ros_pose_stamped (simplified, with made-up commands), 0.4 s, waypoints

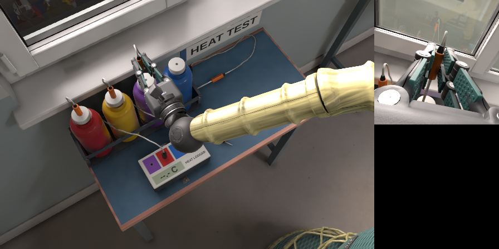R 901 98 389, 97 -25 -2, -25 -97 1, 16. Base. Camera 449 388 1195, 28 -29 -92, -71 -70 0
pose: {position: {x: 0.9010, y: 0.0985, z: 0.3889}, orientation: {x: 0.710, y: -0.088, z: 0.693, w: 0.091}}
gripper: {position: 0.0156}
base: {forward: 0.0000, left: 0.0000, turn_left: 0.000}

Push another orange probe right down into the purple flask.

pose: {position: {x: 0.9186, y: 0.0920, z: 0.3823}, orientation: {x: 0.702, y: -0.081, z: 0.702, w: 0.086}}
gripper: {position: 0.0000}
base: {forward: 0.0001, left: 0.0000, turn_left: 0.000}
